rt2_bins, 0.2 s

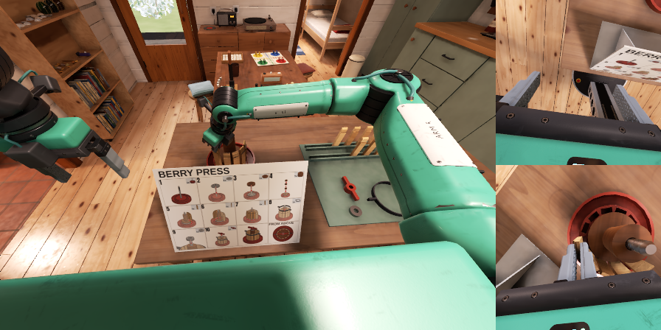R 559 79 179, 21 27 -94, 79 -61 0, 7. L 349 299 336, 0 -1 -100, 1 -100 1, 110. Base. Camera 130 -4 616, 61 -5 -79, -8 -100 0

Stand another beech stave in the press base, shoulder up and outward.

0 128 128 128 128 128 128 254 128 128 128 128 128 128 0 128 128 128
